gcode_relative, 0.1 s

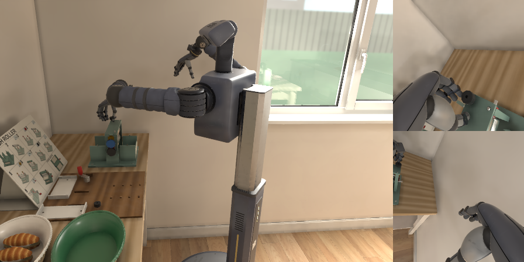R 456 -335 415, 0 0 -100, 100 0 0, 96, tips 15 -12 123, 21 106 124, 4 106 125, -13 107 122, -28 104 102. L 706 25 195, 0 0 -100, -100 -3 0, 31, tips 16 -24 124, 21 -69 126, 4 -69 125, -12 -70 122, -28 -72 109. Base. Camera -499 1188 731, 46 -82 -34, -86 -50 4

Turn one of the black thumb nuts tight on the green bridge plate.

T2 G91 G1 X-0.9 Y-14.6 Z0.2 A0.0 B0.0 C0.0 S29.2
M100 (base) 0.2 0.0 0.1
